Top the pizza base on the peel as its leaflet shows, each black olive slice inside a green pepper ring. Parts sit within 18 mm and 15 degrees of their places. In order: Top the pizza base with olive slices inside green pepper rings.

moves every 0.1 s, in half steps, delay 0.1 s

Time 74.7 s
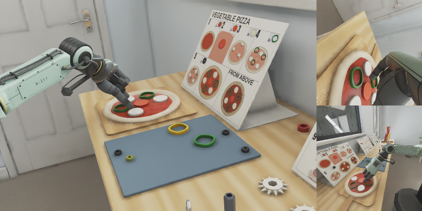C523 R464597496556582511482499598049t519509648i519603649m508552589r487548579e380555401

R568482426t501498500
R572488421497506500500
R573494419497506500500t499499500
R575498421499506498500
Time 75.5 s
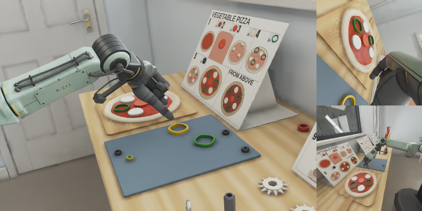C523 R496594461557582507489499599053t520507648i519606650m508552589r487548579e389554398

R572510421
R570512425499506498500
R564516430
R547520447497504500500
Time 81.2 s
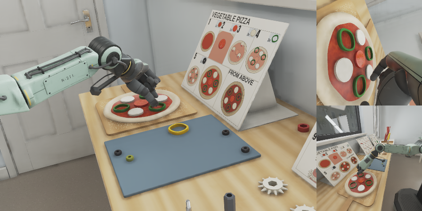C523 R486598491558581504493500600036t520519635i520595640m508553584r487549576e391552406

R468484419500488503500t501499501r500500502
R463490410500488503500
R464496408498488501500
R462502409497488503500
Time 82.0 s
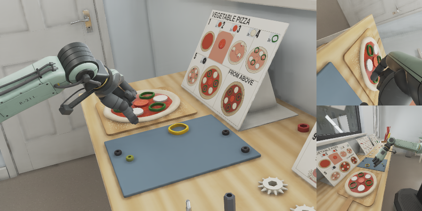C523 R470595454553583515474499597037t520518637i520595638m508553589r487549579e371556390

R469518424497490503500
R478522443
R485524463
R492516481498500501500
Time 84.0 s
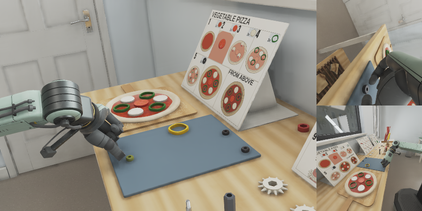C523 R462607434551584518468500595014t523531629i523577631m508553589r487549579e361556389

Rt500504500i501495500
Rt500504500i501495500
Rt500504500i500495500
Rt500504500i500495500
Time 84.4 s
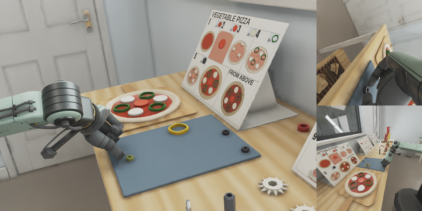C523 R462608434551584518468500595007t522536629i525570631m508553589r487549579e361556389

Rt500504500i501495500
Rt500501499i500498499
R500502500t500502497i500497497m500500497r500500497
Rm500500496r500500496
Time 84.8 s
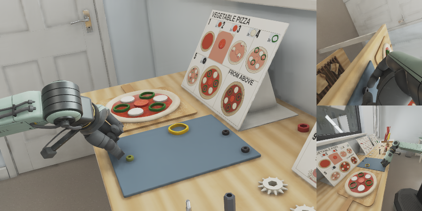C523 R462607434551584518468500595004t522537630i524568631m508553589r487549579e361556389

Rt501505498i501496499m500500496
Rm500500496r500500497
R500492500m500500496r500500497
R501484504
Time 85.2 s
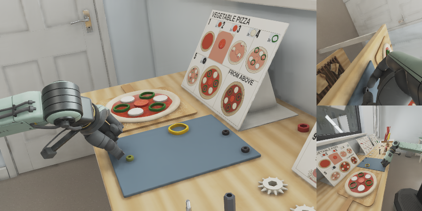C523 R462607434551584518467500595004t522537629i525567631m508553584r487549574e361556389

R503474513m500500497r500501498
R505466525
R508466543
R511468562
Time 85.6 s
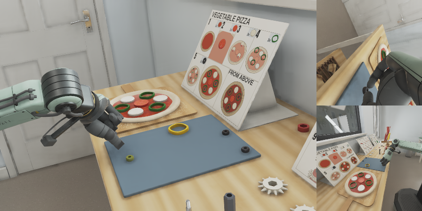C523 R463601438551584517468500595003t522538629i525567631m508553580r487550572e362556389

R513474581502500499500
R517478594
R516482602503500497500
R517486606
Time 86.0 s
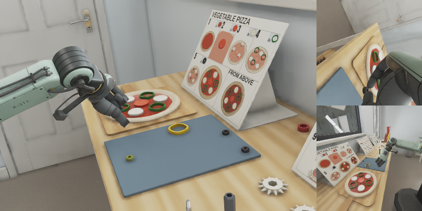C523 R466596457552584517468500595003t522538629i525567631m508553580r487550572e369556390

R517492606503498497500
R517494606
R518498608503498497500
R518500608502500496500
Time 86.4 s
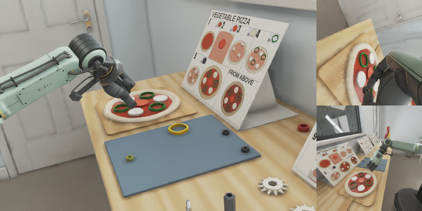C523 R470594480553583518468500595003t522538629i525567631m508553580r487550572e380555396

R517502606
R517506606
R519510602503498497500
R518514598
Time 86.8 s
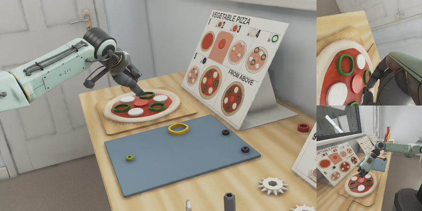C523 R474595504555582518468501595003t522538629i525567631m508553580r487550572e391552408

R514520585
R511524572503500497500
R509530550
R507532533
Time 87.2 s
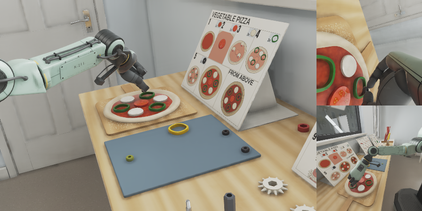C523 R477600522556581519468500595003t522538629i525567631m508553580r487550572e399546421

R504528517
R501520504
R502510499
hold
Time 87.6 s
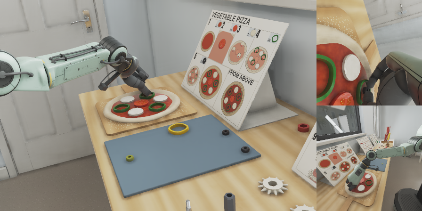C523 R478605526556581519468500595003t522538629i525567631m508553580r487550572e402544425

hold
hold
R500502500t500502500i500498499
Rt499500500i500499500
Rt500499500i500501500
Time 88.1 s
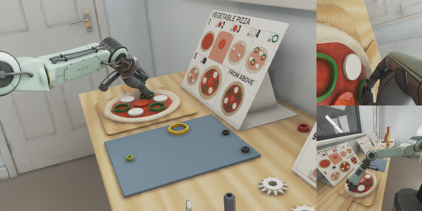C523 R478605526556581519468500595003t522538629i525567631m508553580r487550572e402544425

R500498500
R500492497t501498500i500502500
R502482496t500497500i499506500m500500503r500499503
R508472488t500494500i499510500m500500506r500499505
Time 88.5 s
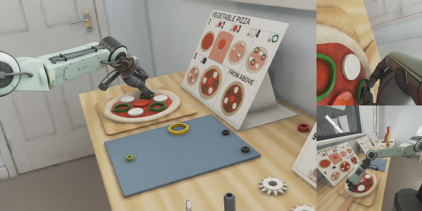C523 R478604525556581519468500595005t522536629i525568631m508553580r487550572e402544425

R516466476500502500500t500492501i498511499m500500507r500499506
R526468460500506500500t500492501i499510499m500500505
R537470445500508500500t500496500m500500503r500500502
R550476432498510501500t500500499m500500502r500500501
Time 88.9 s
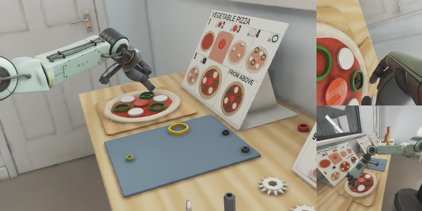C523 R483597519557580518470500595021t522527630i523582630m508552588r487548578e401545422

R555482422498512501500t500502499
R557490415500512500500t500503499
R558494414500512500500t500502500r500500501
R561496414499512498500
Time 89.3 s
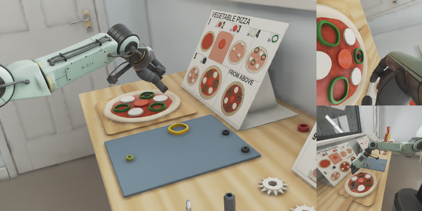C523 R495593501557581513478499598020t522529628i523583630m508552589r487548579e403547415

R561500414499512498500
R560502413498512501500
R560504413498512501500
R560506413499512498500
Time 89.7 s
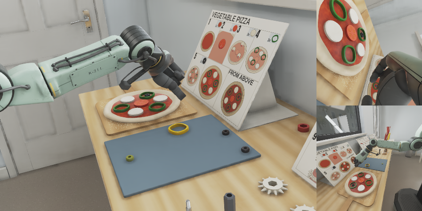C523 R508593481558581508487499599019t522529629i523583630m508552589r487548580e406547409

R558506414499512498500
R559506415500512500500
R559510415500512500500
R556514418499512498500
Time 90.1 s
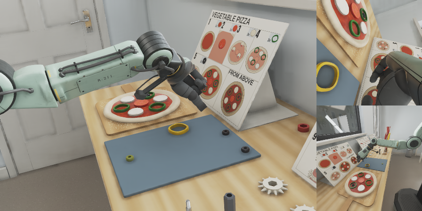C523 R521595462559581503495499600019t522529629i523583630m508552589r487548580e411546404

R552516425497510500500
R539518444498506501500
R524520461
R511512482499502498500
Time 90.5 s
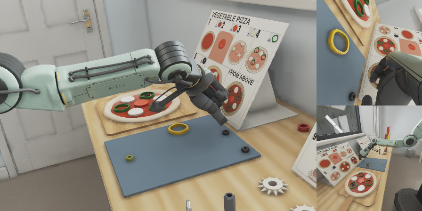C523 R531599447558581500501500600019t522529629i523583630m508552589r487548580e417544400

R503504495
hold
hold
R502516496t500501500i500498500
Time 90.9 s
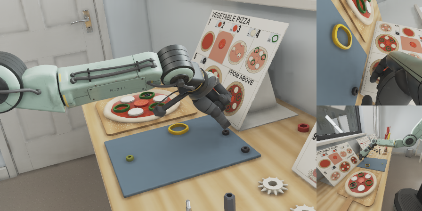C523 R532600445559581499502500600019t522529629i523583630m508552589r487548580e418543399

R505532493t500504500i500495500
R503530495t500504500
R500520497t500504500i500495500
R499514498i500495500
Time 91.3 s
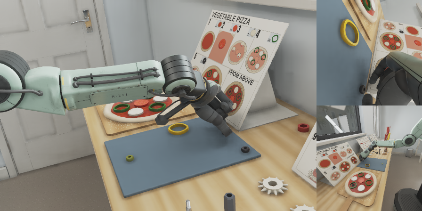C523 R533606444559581499502500600014t522533629i523579630m508552589r487548580e419543399

R500508500t500502500i501495500
R501504502t500502500i501495500
Rt500503500i501495500
R500500500t500503500i500495500
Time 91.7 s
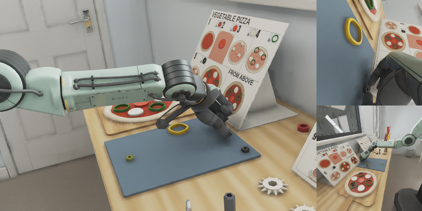C523 R533607444559581499502500600007t522536629i524572630m508552589r487548580e420542399

Rt500503500i500495500
Rt500503500i500495500
Rt500500499i500499499
Rt500502498i500498498m500500497r500500497
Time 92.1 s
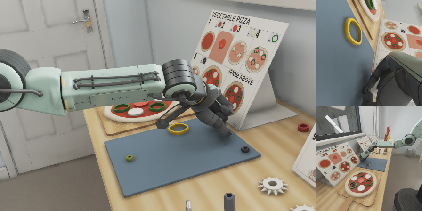C523 R533607444559581499502500600003t522538630i524568632m508552589r487548580e420542399

Rm500500496r500500496
Rt501504498i501496499m500500496
Rm500500496r500500496
Rm500500496
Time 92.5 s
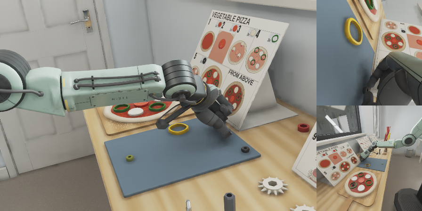C523 R533607444559581499502500600003t522538629i525568631m508553585r487548576e420542399

R498494501t500504499m500500496r500501497
R497486503
R492476506r500501498
R483470511500498500500
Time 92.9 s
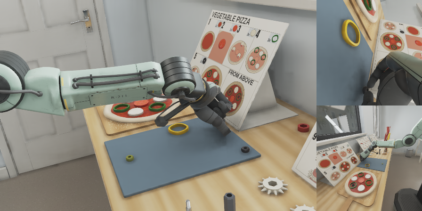C523 R532605444559581499502500600003t522538629i525568631m508553580r487549572e419543399

R470468523500496500500
R458470533500494500500
R444474545500492500500
R433478551501490502500
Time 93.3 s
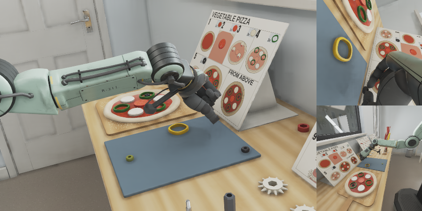C523 R525598450559581501498500600002t522539629i525567631m508553580r487550571e413546400

R424482556501490502500
R423488560500490503500
R421492562498488501500
R421494562500488500500
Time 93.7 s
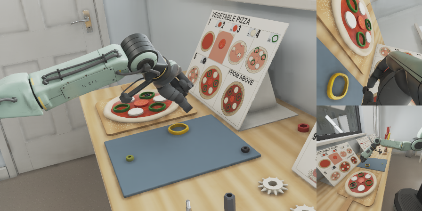C523 R508595463558581505491500600002t522539629i525567631m508553580r487550571e402550401

R421496562501488502500
R421498562501488502500
R421500562501490502500
R421502562501490502500
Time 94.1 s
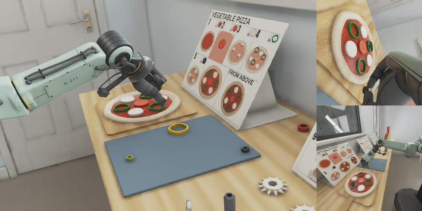C523 R490594477557581510482500598002t522539629i525567631m508553580r487550571e393553402

R420506563501488502500
R421510562501488502500
R423512558500488503500
R430514554500490500500
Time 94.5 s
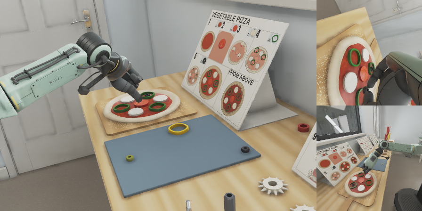C523 R472595491555582515474500597002t522539629i525567631m508553580r487550571e386554402

R439520546501492502500
R450526537501492502500
R465528527501494502500
R476530518
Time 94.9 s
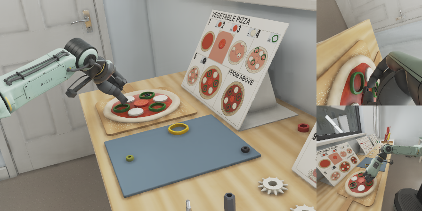C523 R460600501554582518468500595002t522539629i525567631m508553580r487550571e382554403

R488526510
R495518504
hold
Rt502503499
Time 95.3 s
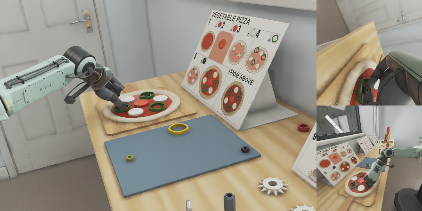C523 R457605503554582518468500595002t522539629i525567631m508553580r487550571e382554403

hold
R500500500
Rt500502499i500498499
R500502500t500501500i500499500
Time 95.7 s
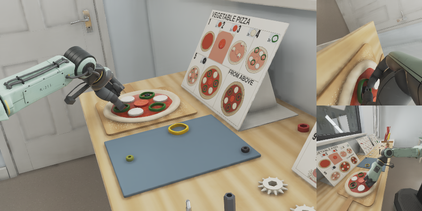C523 R457605503554582518468500595002t523538629i525567631m508553580r487550571e382554403

Rt499500500i500501500
Rt500499500
R500498500t500498500i500502500
R502490499t500497500i499506500m500500503r500499503
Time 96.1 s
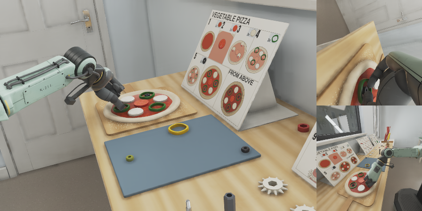C523 R457605503554582518468500595003t523538629i525568631m508553580r487550571e382554403

R503484497t500495500i499509500m500500506r500499505
R511476491t499492500i498511500m500500507r500499506
R519468482500502500500t499491501i498509500m500500505r500500505
R531468468500504500500t499496500m500500503
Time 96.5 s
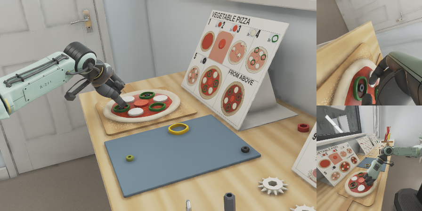C523 R459601502554582518468500595016t522531629i523579631m508552587r487548577e382554403

R543472455500508500500t500500499
R556476445499512498500
R565482437499512498500r500500501
R569486433500512500500
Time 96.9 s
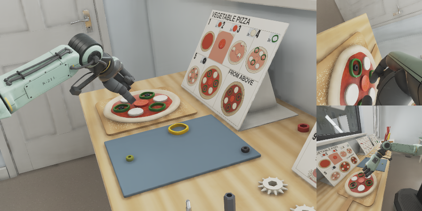C523 R470595491555582515474500597019t522529629i523583631m508552589r487549579e383554401

R572490431500514500500m500500501
R572494431499514498500
R571498429499514498500
R571500429499514498500
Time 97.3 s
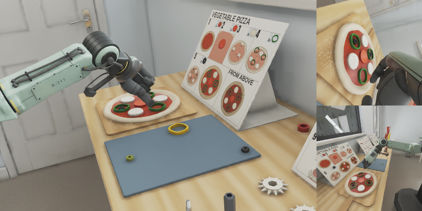C523 R486593475557582510484499599019t522529628i523583631m508552590r487549580e387554400

R573500428499514498500
R573502428499514498500
R571502429499514498500
R572502431499514498500
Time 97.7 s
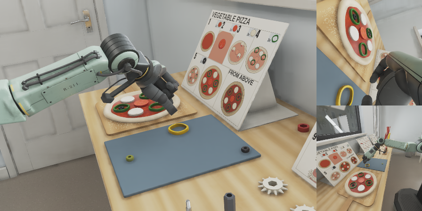C523 R502593459558582504494499600019t522529628i523583631m508552590r487549580e393553398

R572504431499514498500
R571504429499514498500
R571506429499514498500
R571508429499514498500
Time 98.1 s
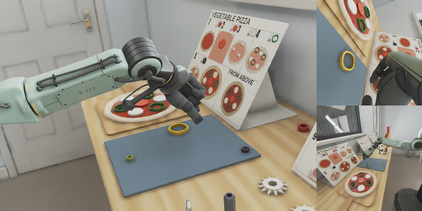C523 R518594443558581498504499600019t522529628i523583631m508552590r487549580e402550397

R569510430499514498500
R566512436499512498500
R562514440499510498500
R546516453
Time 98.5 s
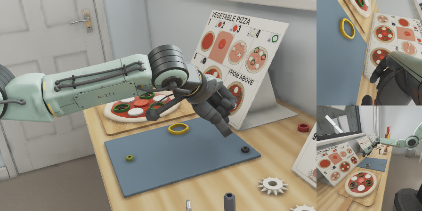C523 R533597427558581492513500599019t522529628i523583631m508552590r487549580e413546394

R529516470500504500500
R514510486
R503504497499500498500
R498500501
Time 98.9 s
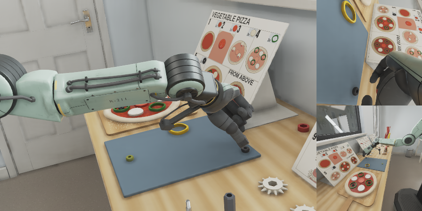C523 R539600421558581491516500599019t522529628i523583631m508552590r487549580e419543392

hold
R500502500t500501500i500498499
R503516497t500505500i501494499
R506530495i501495500
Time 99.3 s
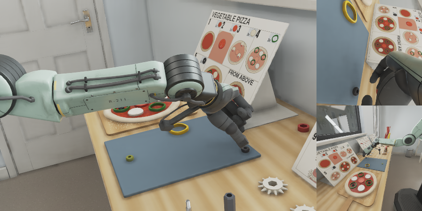C523 R539601421558581491515500599018t522530628i523581630m508552590r487549580e419543392

R506530495t500504500i501495500
R503522497i500495500
R502514499t500502500i500495500
R500508500t500502500i501495500
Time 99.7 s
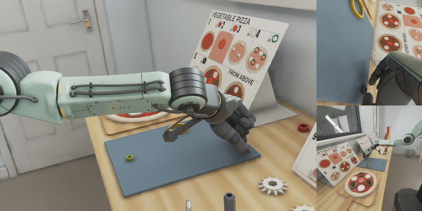C523 R540606420558581491515500599009t522535629i524574630m508552590r487549580e421542392

R497504500t500503500i501495500
Rt500504500i501495500
R500500500t500504500i500495500
Rt500500499i500499499
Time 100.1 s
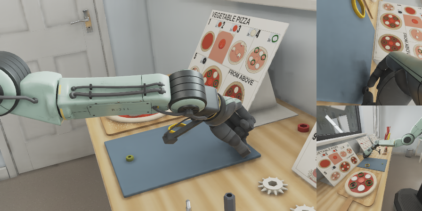C523 R540607420558581491516500599004t522538629i525569631m508552590r487549580e421542392

R500502500t500502498i500498498m500500497r500500497
Rm500499496r500500496
Rt501503499i501497499
Rm500500496r500500497
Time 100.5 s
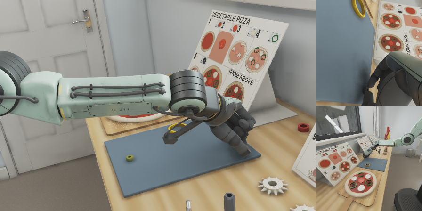C523 R540607420558581491516500599003t522538628i524569630m508552587r487549577e422542392

Rm500500496r500500497
Rt500503499i500496499m500500496r500500497
R500500500m500501497r500501497
R500492500
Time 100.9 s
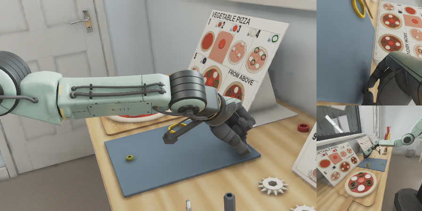C523 R540607420558581491516500599003t522538628i525568631m508552582r487549573e422542392

R497484503
R492474512t501504499m500500499
R486466520500498500500
R476466536500496500500t500503499i500497499
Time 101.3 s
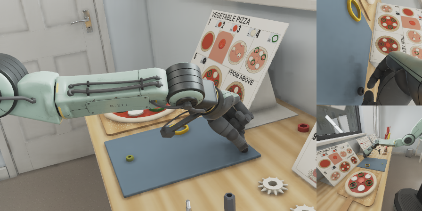C523 R539603422558581491515500599000t522540628i525565630m508553580r487550572e420543392

R465468551500494500500t500502500
R465478548t500502501i500499501m499500510r500499508
R482490528500498500500t500504501i500499501
Rt500504501
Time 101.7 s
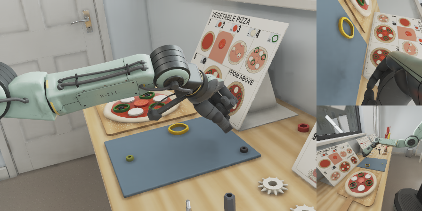C523 R532597432559581493512500599000t523543628i525564630m508552585r487549576e414546395

Rt500505500
Rt500501500i500503500
R506500492500502500500t500496500i499506500
R513502481t500492501i499509500
